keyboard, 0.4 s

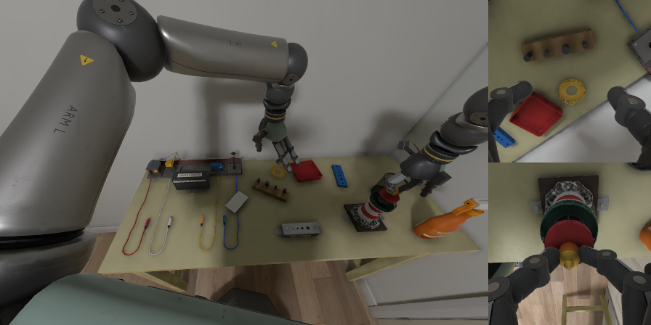R 489 441 300, 0 100 0, 100 0 8, 13, tips 0 -17 144, 23 81 144, 0 14 146, -23 80 144. L 88 402 427, 0 100 1, -73 0 69, 70, tips 0 45 145, 23 -101 131, 0 -43 147, -23 -101 130. Base. Head 10 46. Camera 641, 0 72 69, 100 0 0

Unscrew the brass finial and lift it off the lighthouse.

R> r1 q17 x13 L> x1
